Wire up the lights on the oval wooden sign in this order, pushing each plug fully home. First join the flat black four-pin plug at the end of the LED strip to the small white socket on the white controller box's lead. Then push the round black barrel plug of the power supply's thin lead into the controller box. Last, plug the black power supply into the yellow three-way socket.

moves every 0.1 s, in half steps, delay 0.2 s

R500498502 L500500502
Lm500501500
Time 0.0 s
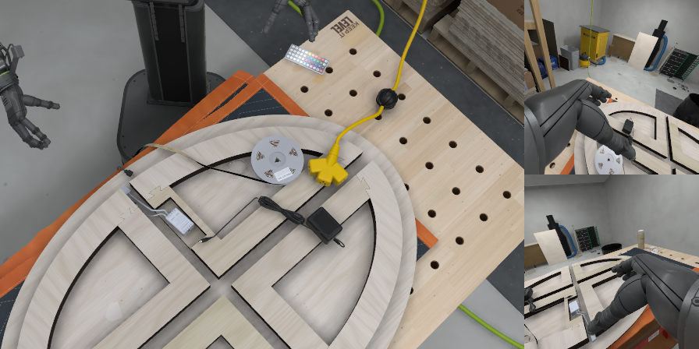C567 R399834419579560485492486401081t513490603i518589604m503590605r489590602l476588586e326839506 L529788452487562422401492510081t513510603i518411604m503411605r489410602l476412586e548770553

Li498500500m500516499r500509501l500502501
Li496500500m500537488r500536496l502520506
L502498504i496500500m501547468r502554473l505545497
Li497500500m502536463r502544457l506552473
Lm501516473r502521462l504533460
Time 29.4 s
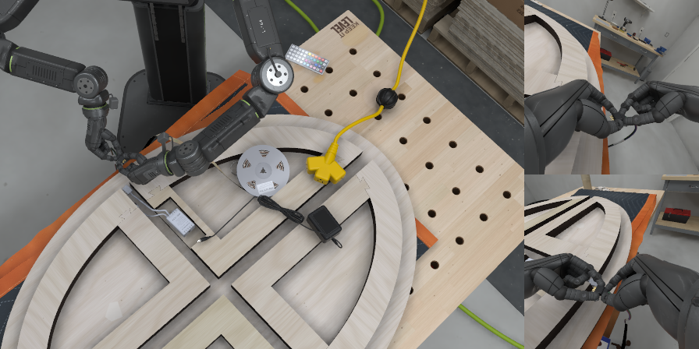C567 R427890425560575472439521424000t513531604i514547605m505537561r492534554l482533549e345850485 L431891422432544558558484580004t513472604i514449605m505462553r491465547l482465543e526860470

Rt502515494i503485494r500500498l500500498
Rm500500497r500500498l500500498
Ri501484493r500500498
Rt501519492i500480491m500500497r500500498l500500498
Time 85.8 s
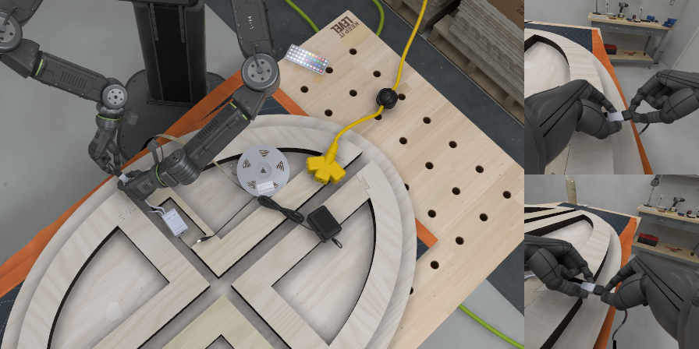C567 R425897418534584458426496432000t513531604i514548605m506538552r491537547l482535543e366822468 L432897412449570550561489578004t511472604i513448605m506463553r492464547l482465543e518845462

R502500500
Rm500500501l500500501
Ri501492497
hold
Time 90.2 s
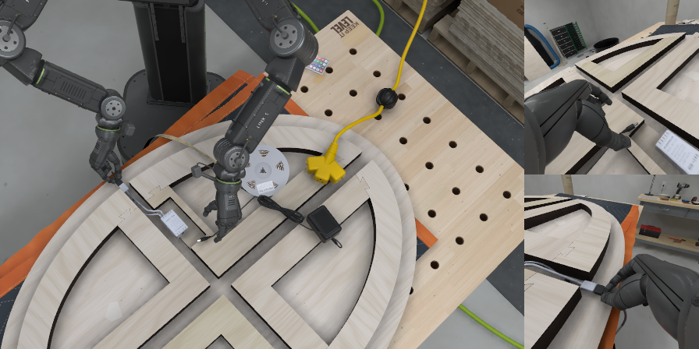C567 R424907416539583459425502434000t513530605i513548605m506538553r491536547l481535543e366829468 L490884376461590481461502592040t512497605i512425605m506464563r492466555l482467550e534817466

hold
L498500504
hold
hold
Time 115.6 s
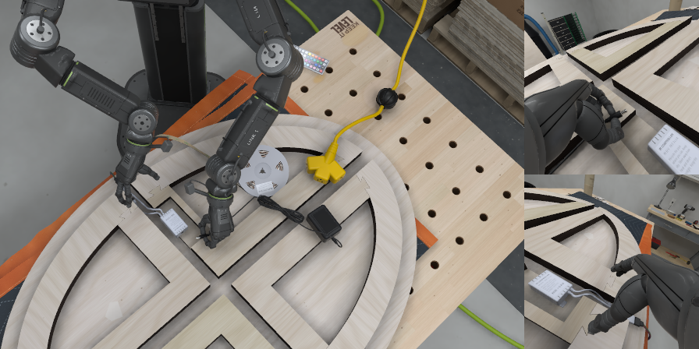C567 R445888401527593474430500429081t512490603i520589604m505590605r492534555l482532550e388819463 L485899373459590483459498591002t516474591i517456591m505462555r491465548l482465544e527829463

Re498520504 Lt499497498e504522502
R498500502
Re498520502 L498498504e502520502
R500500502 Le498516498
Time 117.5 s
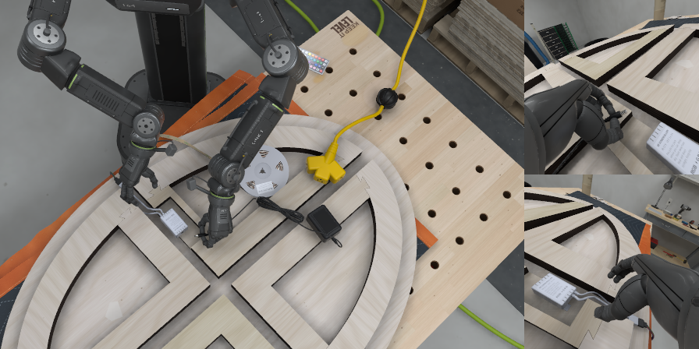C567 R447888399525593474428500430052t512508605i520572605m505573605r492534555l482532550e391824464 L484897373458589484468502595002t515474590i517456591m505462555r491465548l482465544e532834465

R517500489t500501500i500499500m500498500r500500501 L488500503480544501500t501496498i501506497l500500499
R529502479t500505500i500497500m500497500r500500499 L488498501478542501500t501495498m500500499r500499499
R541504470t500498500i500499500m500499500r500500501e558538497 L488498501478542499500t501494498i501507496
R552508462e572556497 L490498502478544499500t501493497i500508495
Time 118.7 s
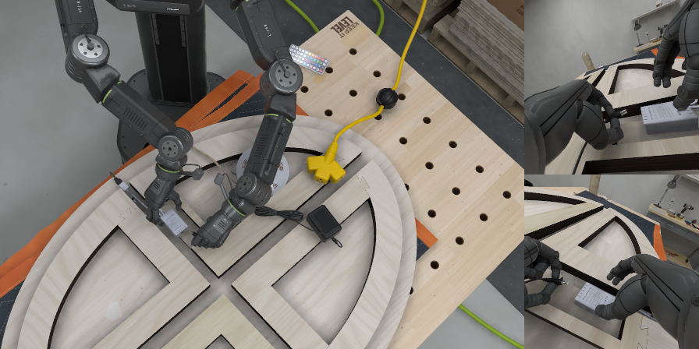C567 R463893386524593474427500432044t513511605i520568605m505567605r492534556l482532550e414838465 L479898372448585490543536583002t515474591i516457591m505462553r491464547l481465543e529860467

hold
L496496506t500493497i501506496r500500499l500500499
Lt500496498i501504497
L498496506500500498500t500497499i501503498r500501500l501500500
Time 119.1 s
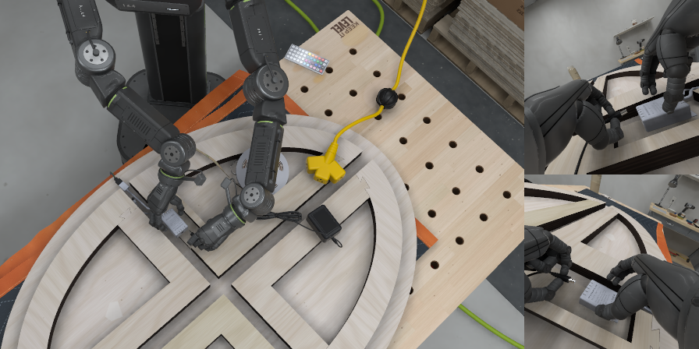C567 R464897385525593474427500432044t513511605i520568605m505567605r492534556l482532550e417844466 L478898372446584492556543571002t515474591i516457591m505462553r491464547l481465543e521860464

Lm500500501r500500501l501500501
hold
Lr500500501
R498500504
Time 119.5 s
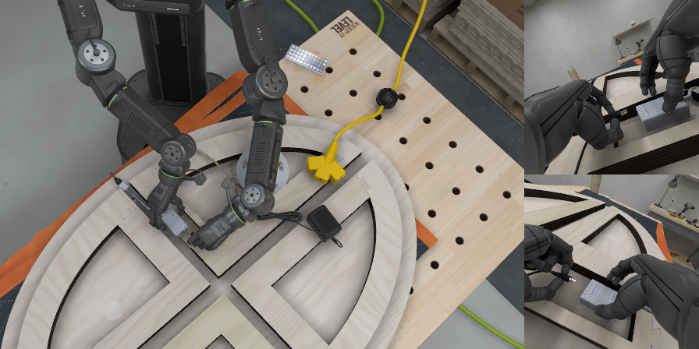C567 R464897385525593473427500432044t513511605i520568605m505567605r492534556l482532550e417844467 L478898372446584493556542571002t515474591i516456591m505462553r491465547l482465543e520860464

R500506506
R500510506
R498512506e510522504
R498512504e512522505
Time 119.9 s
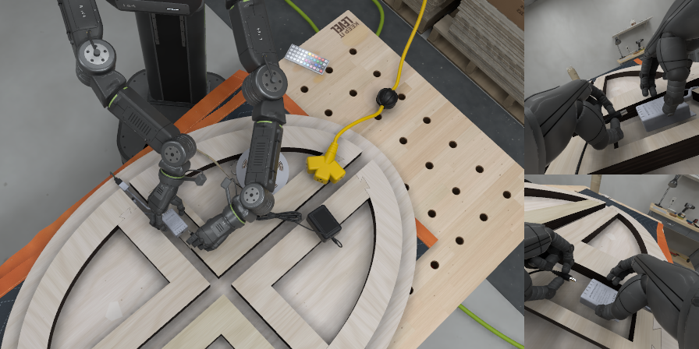C567 R464898385525593474427500432044t513511605i520568605m505567605r492534556l482532550e417844467 L478898372446584493556542571002t515474591i517456591m505462554r491465548l482465544e520860464

R496514504
R496514504
R498512504
R498510504
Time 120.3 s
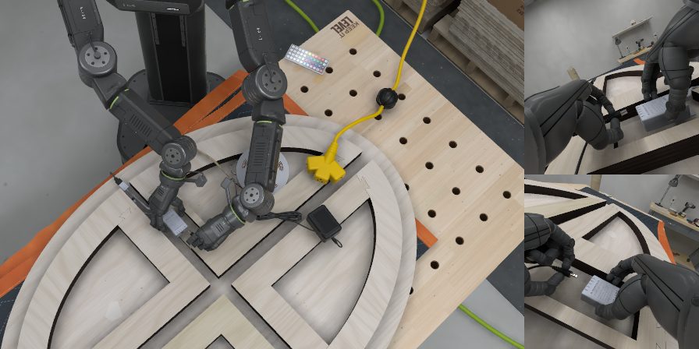C567 R464900385525593474427500432044t513511605i520568605m505567605r492534556l482532550e418847467 L478898372446584493556542571002t515474591i517456591m505462554r491465548l482465544e520860464

hold
Rm500501500
hold
hold
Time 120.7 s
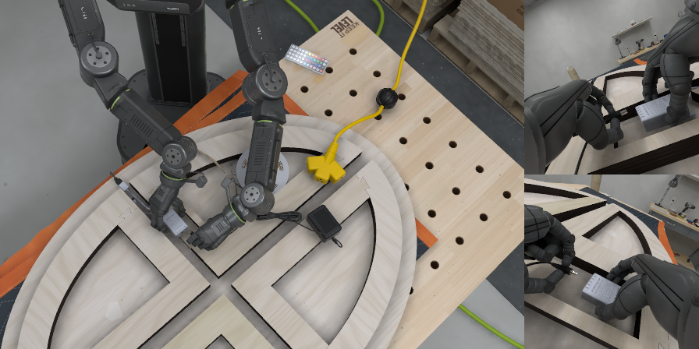C567 R464901385524593473427499432044t513511605i520568605m506567605r492534556l482532550e418848467 L478898372446584492556542571002t515474591i517456591m505462554r491465548l482465544e520860464

R496498504m499501501 L498498504
R496492504
R496486502
R496482504
R498484504500500500500
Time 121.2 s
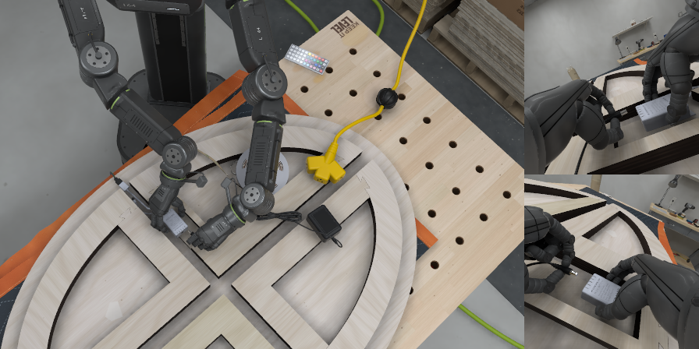C567 R464901385524593473427499432044t513511605i520568605m505567605r492534556l482532550e418848467 L478898372446584493556542571002t515474591i517456591m505462554r491465548l482465544e520860464

hold
hold
hold
hold
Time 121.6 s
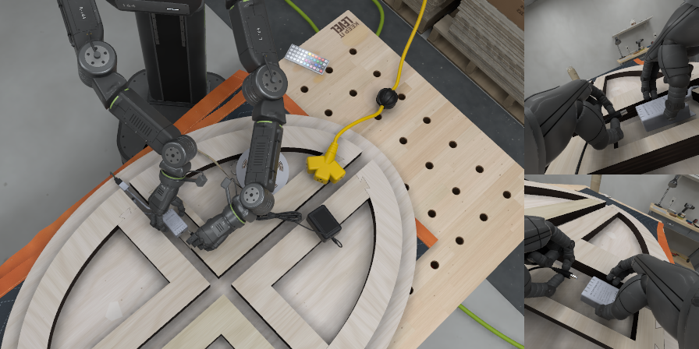C567 R464899385524593473427499432044t513511605i520568605m505568606r492534556l482532550e418847467 L478898372446584493556542571002t515474591i517456591m505462554r491465548l482465544e520860464

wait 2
R496498506
hold
R496496506
hold
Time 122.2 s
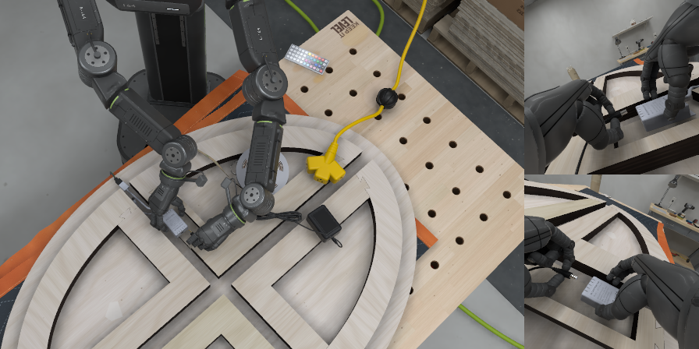C567 R464899385524593473427499432044t513511605i520568605m505568606r492534556l482532550e418847467 L478898372446584493556542571002t515474591i517456591m505462554r491465548l482465544e520860464

hold
R498498506
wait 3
R496504504502502500500
R496508504502504502500t500502500i500498500m500498500
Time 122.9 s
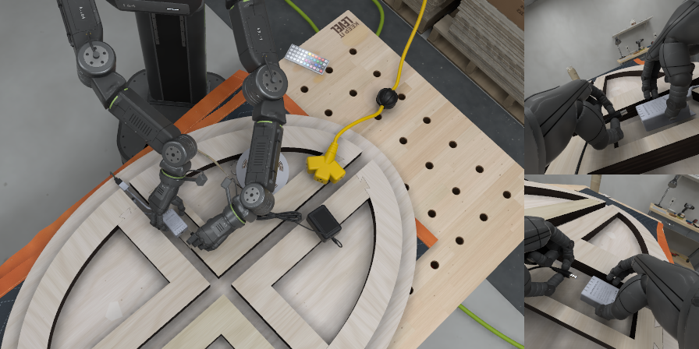C567 R464899385524593473427499432044t513511605i520568605m505568606r492534556l482532550e417847467 L478898372446584493556542571002t515474591i517456591m505462554r491465548l482465544e520860464

R498510504504506502500t500505499m500497499r500500499
R498510504t500501500m500498500
R498508504502502502500
R498506504
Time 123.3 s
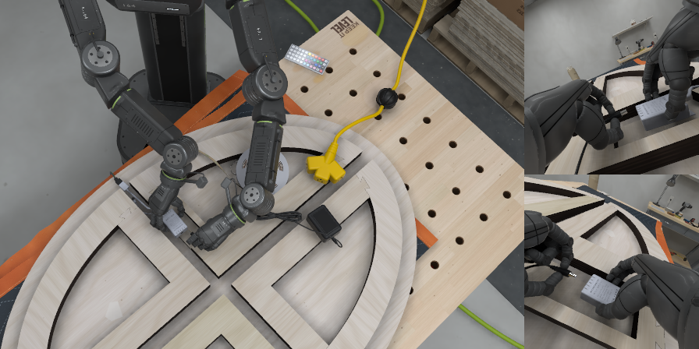C567 R464900385523594474425500433040t513514604i520566605m505566605r492534555l482532550e419847468 L478898372446584493556542571002t515474591i517456591m505462554r491465548l482465544e520860464

hold
hold
R496500504
hold
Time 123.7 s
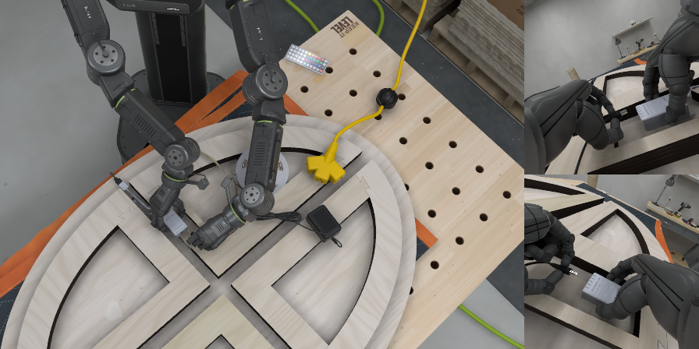C567 R464901385522594475425499434041t513512605i520566605m505565606r492534555l482532550e422848469 L478898372446584493556542571002t515474591i517456591m505462554r491465548l482465544e520860464

Rm501501500
Rm501501499
Rm501499500
Rt500505500i500495500m500495500
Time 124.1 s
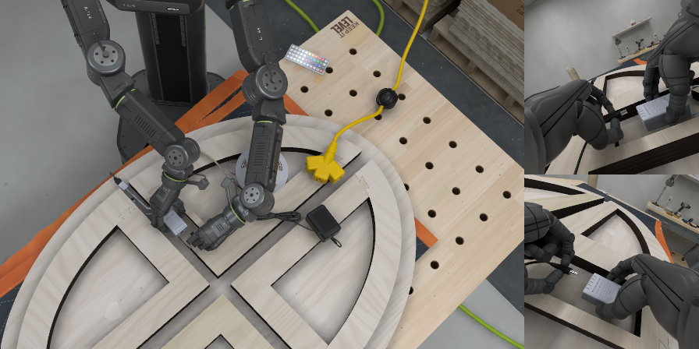C567 R464901385522594475425499434041t513512605i520566605m505565605r492534555l482532550e422848469 L478898372446584493556542571002t515474591i517456591m505462554r491465548l482465544e520860464

hold
Rt500500499i500495500m499500500
Rt500505499i500498499m499498499
Rt501515498i499495499m499494498r500500499l500501499
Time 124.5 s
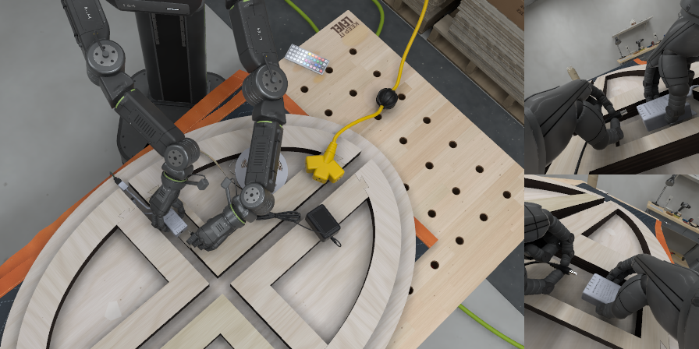C567 R464901385522594475425499434037t513513605i520563606m506563606r492534555l482532550e422848469 L478898372446584493556542571002t515474591i517456591m505462554r491465548l482465544e520860464

Rt502523495i499491498m500490497r500500497l501500498
Rt502524494i499489498m500489497l501500498
Rm500488496l501500498
Ri499488498r500500498l500500498
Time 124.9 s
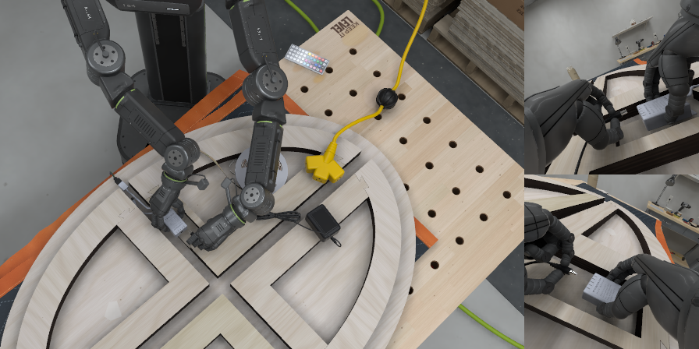C567 R464901385522594475425500434035t513515604i520563605m505563605r492534553l482533548e422848469 L478898372446584493556542571002t515474591i517456591m505462554r491465548l482465544e520860464

Rr500500498l500500498
Rr500500498l500500498
hold
R496496506r500500498l500501498
R496488506
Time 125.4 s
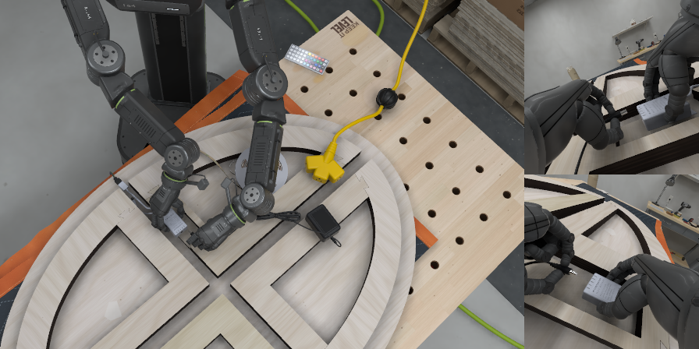C567 R464901385522594475425500434035t513515604i520563605m505563605r492533550l482533545e422848469 L478898372446584493556542571002t515474591i517456591m505462554r491465548l482465544e520860464

R496480506
R498476508500496500500r500501499l500501499
R500476510500490500500
R499478512500484500500
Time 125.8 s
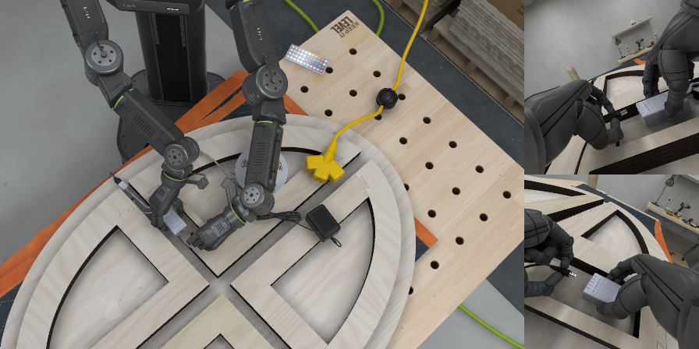C567 R464900385522594475425500434035t513515604i520563605m505563605r492533549l482534544e421848468 L478898372446584493556542571002t515474591i517456591m505462554r491465548l482465544e520860464

R497480514500482500500
R497486512r500501499l500501499
hold
hold
